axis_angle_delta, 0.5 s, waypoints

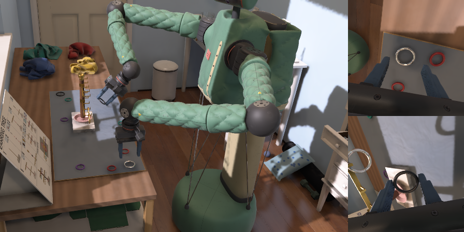R 694 -44 84, 67 -1 -74, -74 1 -67, 47. L 652 412 65, 0 0 -100, 100 0 0, 62. Base. Camera 933 1677 973, -30 -82 -49, -95 30 8

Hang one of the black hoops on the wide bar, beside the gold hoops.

right position: 2.1 8.5 2.9; rotation: -0.02 -1.00 -0.01 33.3; gripper: 3.7
left position: 0.0 0.0 0.0
base: 0.0 0.0 0.0
